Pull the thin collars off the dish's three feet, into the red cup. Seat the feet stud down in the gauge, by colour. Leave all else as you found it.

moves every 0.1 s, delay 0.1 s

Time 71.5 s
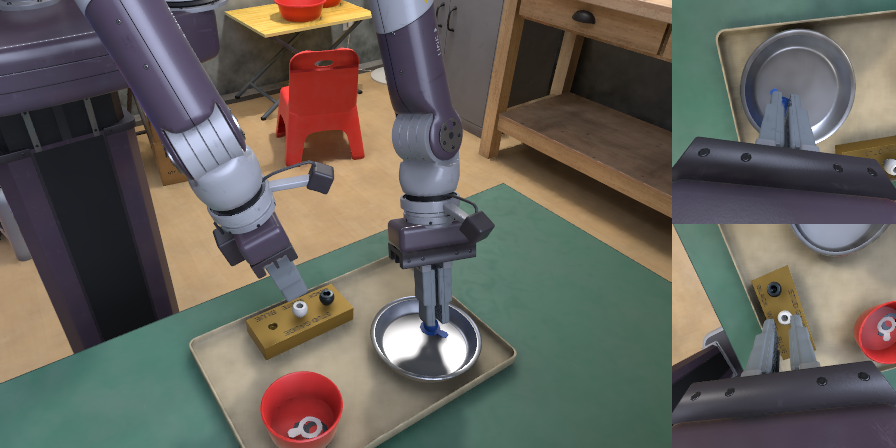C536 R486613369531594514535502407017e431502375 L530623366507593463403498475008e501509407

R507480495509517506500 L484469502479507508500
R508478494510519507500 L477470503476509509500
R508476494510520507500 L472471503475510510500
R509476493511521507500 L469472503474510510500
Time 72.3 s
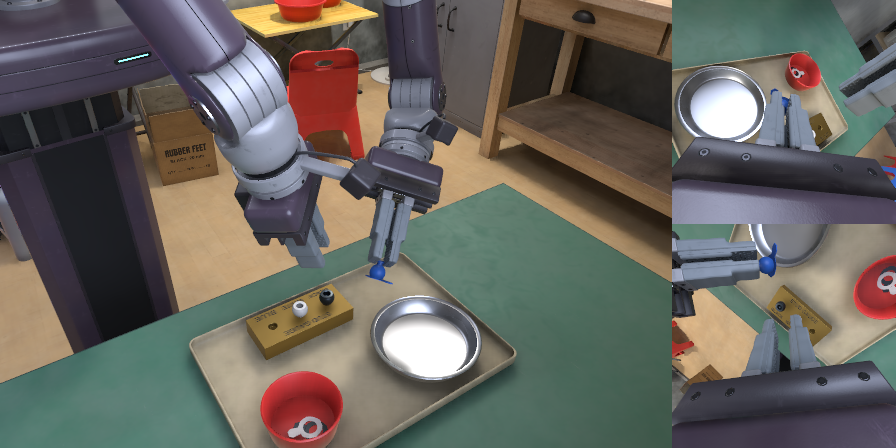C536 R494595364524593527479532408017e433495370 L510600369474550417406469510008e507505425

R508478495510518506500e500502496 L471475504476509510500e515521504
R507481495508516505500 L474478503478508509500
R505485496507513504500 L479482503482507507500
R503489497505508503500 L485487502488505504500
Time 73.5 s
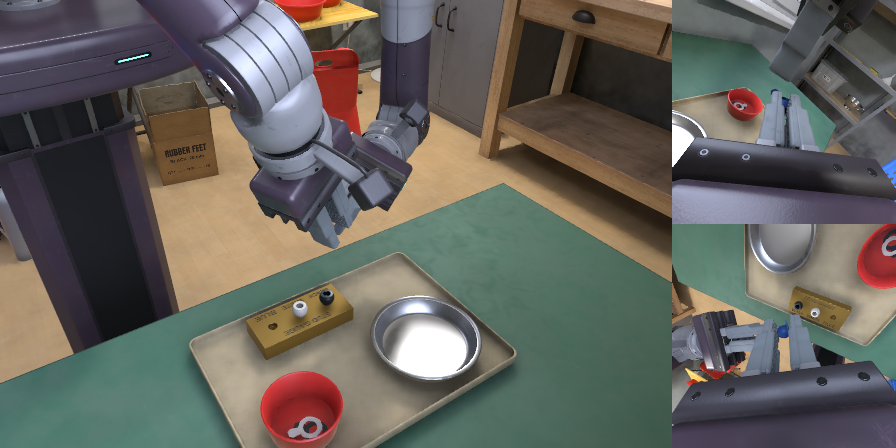C536 R499586361524591535449542425010e433495367 L497588371457510410414464537008e511516428

R502511503
R501509503
R500507503
hold
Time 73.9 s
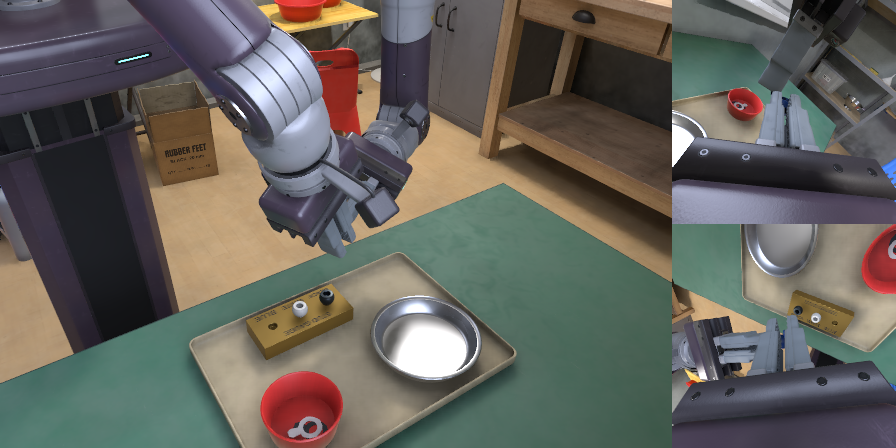C536 R500591362523591535449542425010e434499367 L497588371457510410415464537008e511516428

hold
hold
R498499500500500500490
hold
hold
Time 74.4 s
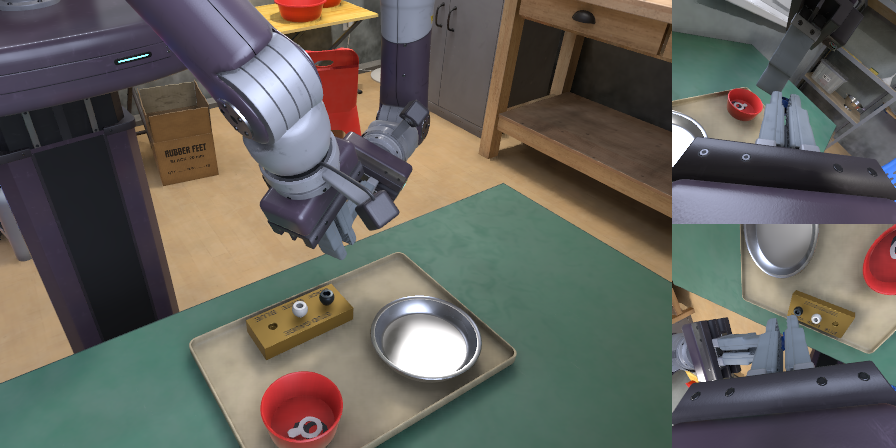C536 R500591363524591535449542425008e434500367 L497588371457510410415464537008e511516428

hold
R499499499
R499499496
R499499493
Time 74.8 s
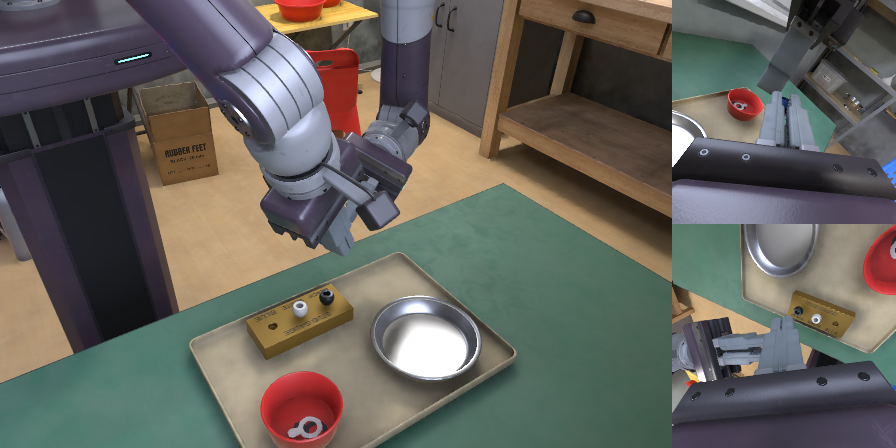C536 R500591362523591535449542425000e435500367 L497588370457510410414464537008e511516428

R499499489
R499500485499500499500
R498503478498500498500
R495509470495499496500
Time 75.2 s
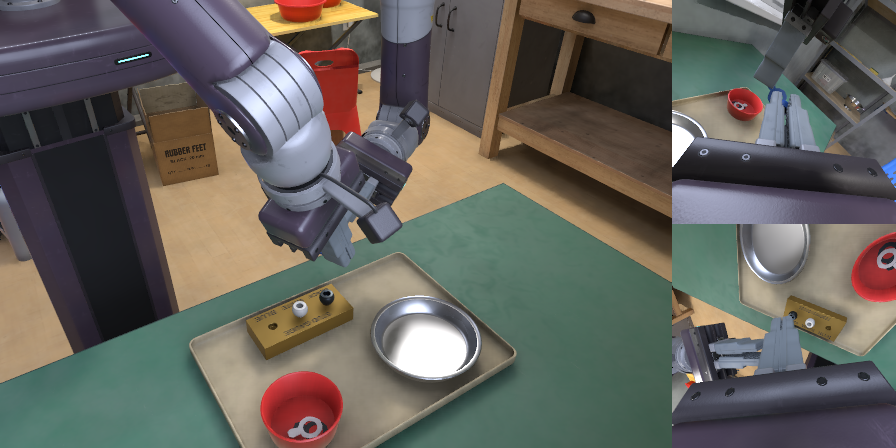C536 R500592357524591534449542425000e434502365 L497588371457510410415464537008e511516428

R491519465492499495500
R488528462490499494500
R486535462489499493500
R488539468490499493500
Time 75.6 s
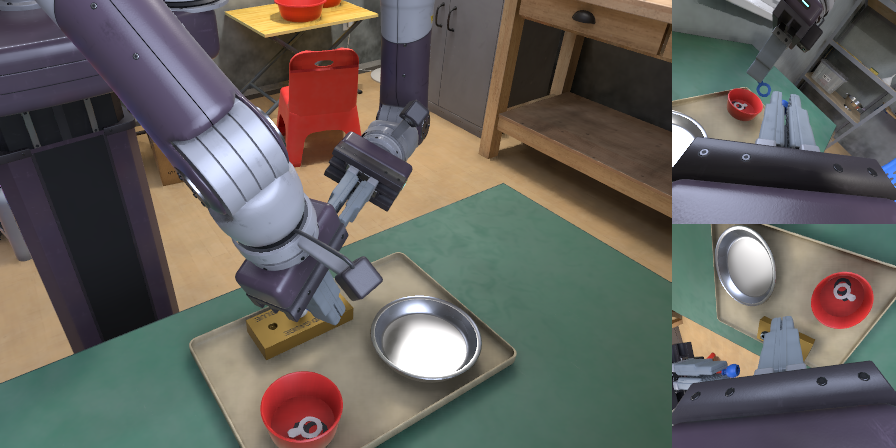C536 R497601342530592525453537420000e432506359 L497588371457510410415464537008e511516428

R491542479492500495500
R495541490494500497500
R497535497
R498523500498500499500
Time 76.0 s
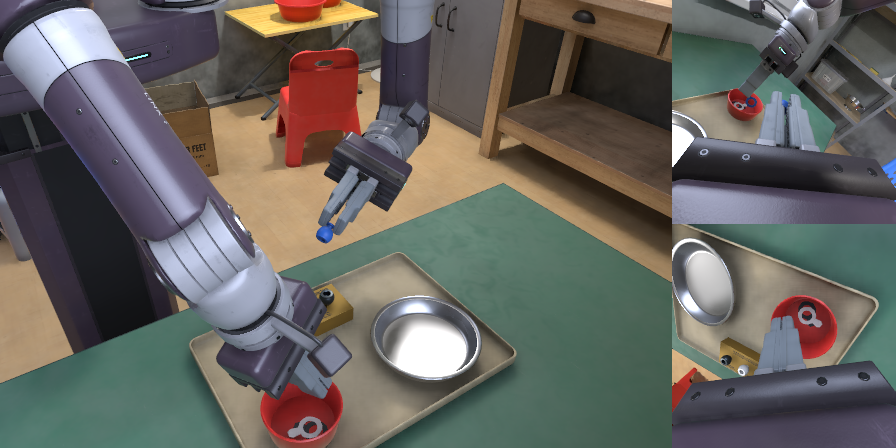C536 R494618334535592516456531416000e431517355 L497588371457510410414464537008e512516428

R498510500
R499501500
hold
hold
R499499501500500499527
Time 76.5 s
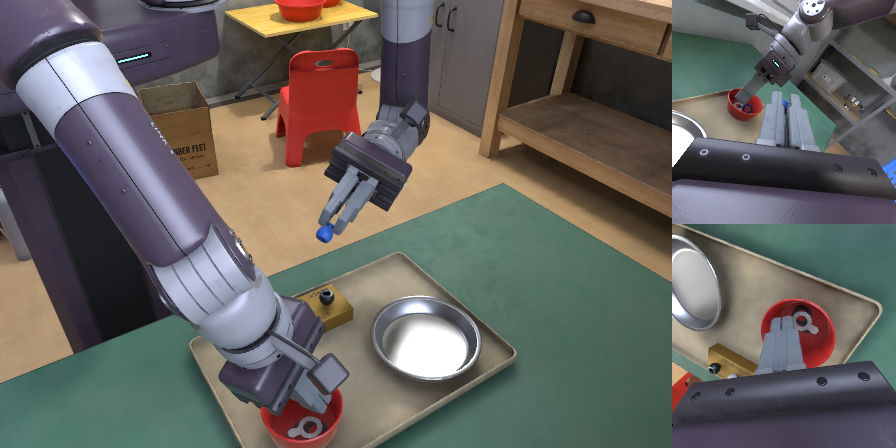C536 R494622334535592515456531416000e431522355 L497588371457510410415464537008e512516428

hold
R498499500
hold
R499491500502500499500 L499499500501499504500
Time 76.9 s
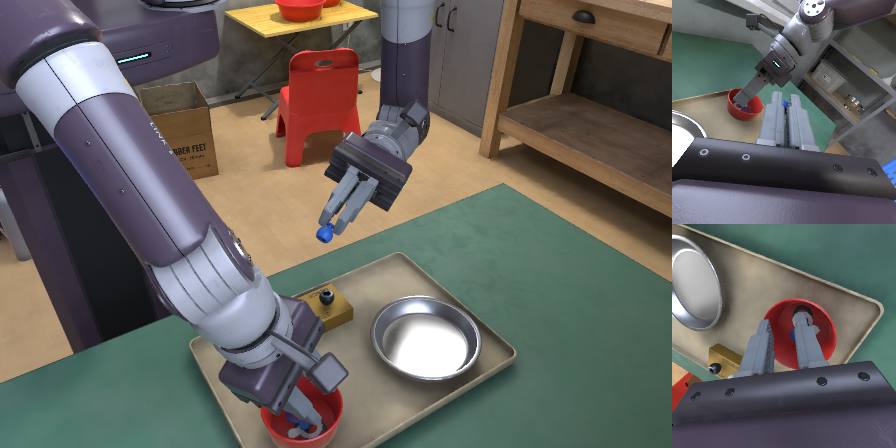C536 R494622334536592515456531416027e431522355 L497588371457510410415464537008e512516428

R499478500506501496500 L499500500503498510500
R497467505512502492500 L499501500504496517500
R494463513518503489500 L499501500506495522500
R493464521523504486500 L500500501506495525500
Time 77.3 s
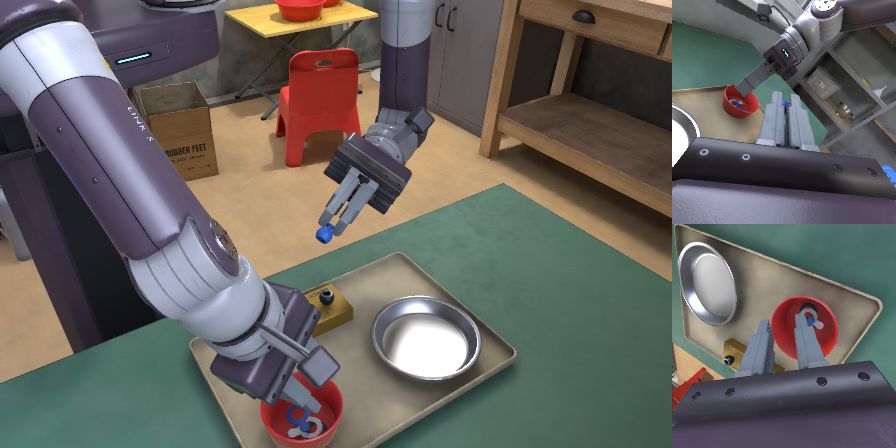C536 R494615335541588522457540419027e428517353 L497589370458507410419451534008e512518428

R491469527525504484500 L500501501507494526500
R490474531526504483500 L500501501507494526500
R489475532527504483500 L499502501507494526500
R489476531527505483500 L500502500507494526500
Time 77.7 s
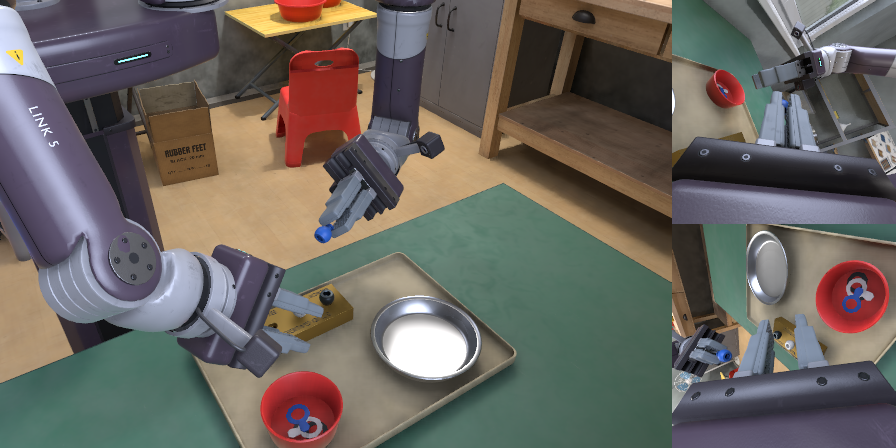C536 R491602345560566545465572440027e422512350 L498589371463502407441422521008e512521428

R490477531527505482500 L500501500507494526500
R494481529526504483500 L500501501507494525500
R500485525525504483500 L499501501507494524500
R505491519523504485500 L500501501506495521500
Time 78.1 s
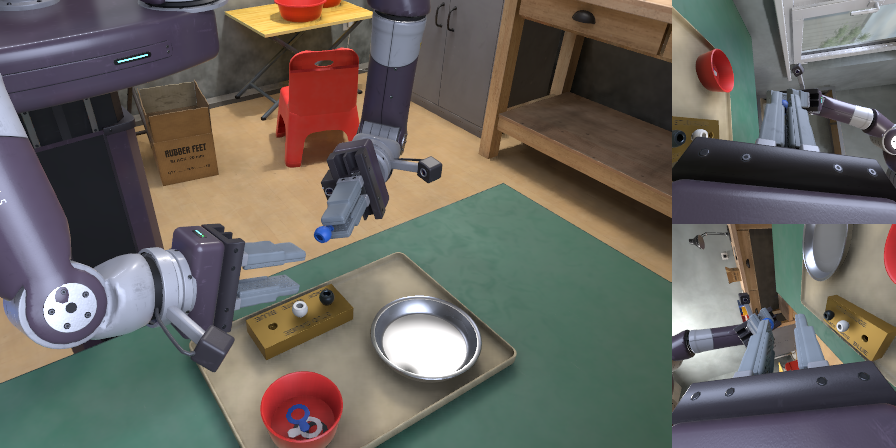C536 R488593358576531558482595473027e418516349 L498590371471500404473404508008e513523428

R508496513519503488500 L500501500504496518500
R507499508512502492500 L500500500502498512500
R503499504506501495500 L498499500501499505500
L498499501
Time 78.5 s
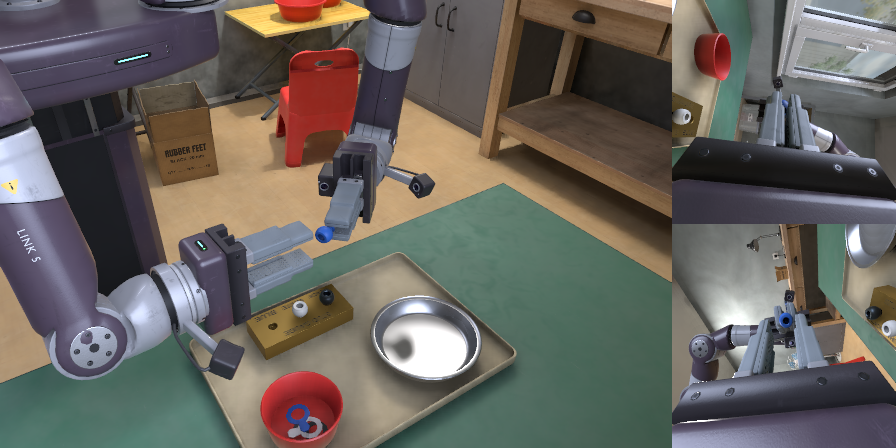C536 R491591363581502559498600498027e420529350 L499591371477500403499400501008e512524428

hold
hold
R503500503
R508501506
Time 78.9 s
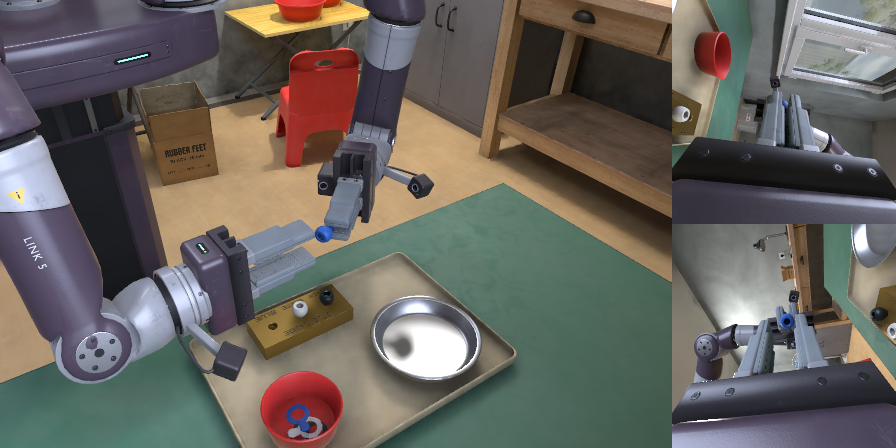C536 R491591364581500559500600500027e420530351 L499591371477500403500400500008e512524428

R510501508
R509500507
R507499506
R505499505
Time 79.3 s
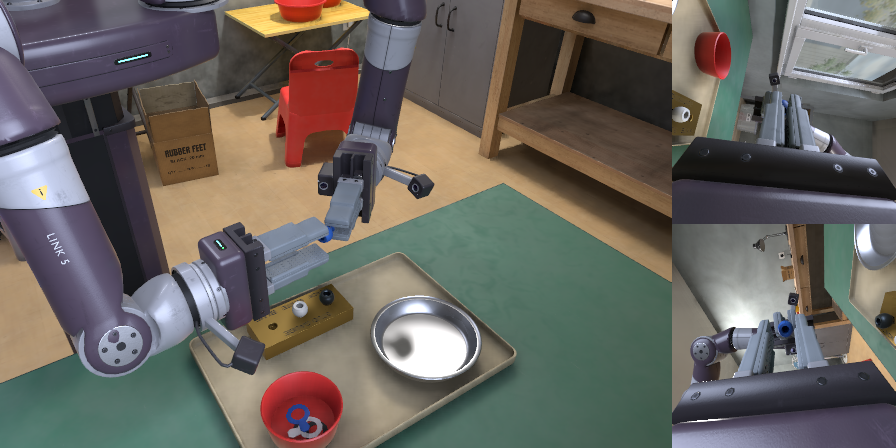C536 R495592366581500559500600500027e423532353 L499591371477500403500400500008e512524428

hold
hold
hold
R499499500500500500473
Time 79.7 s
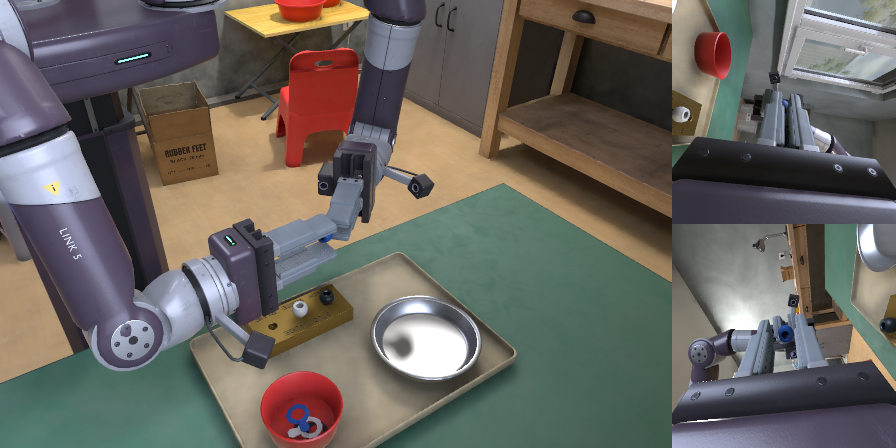C536 R497592368581500559500600500027e424532354 L499591371477500403500400500008e512524428

hold
hold
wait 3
L498499500500500500518
hold
